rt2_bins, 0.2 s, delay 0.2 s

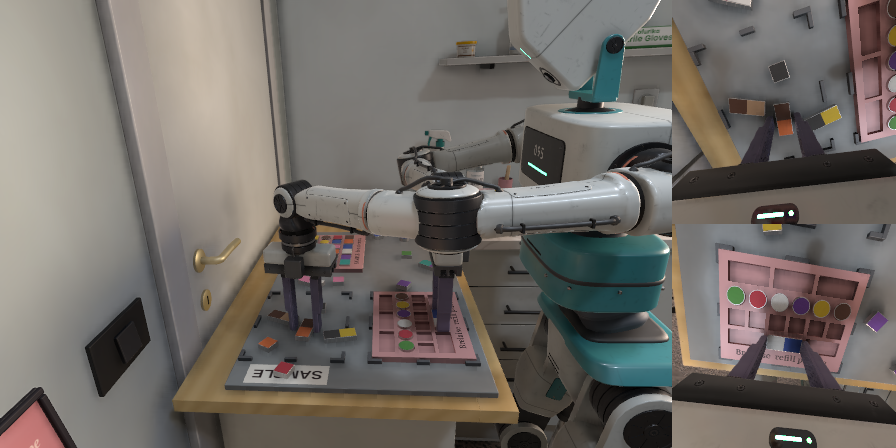R 327 75 37, 0 0 -100, -1 -100 0, 63. L 595 103 33, 0 0 -100, -99 14 0, 37. Base. Camera 446 829 509, 10 -93 -34, -99 -9 -5

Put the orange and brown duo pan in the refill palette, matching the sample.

0 128 128 129 128 128 128 140 128 128 127 128 128 128 180 128 128 128
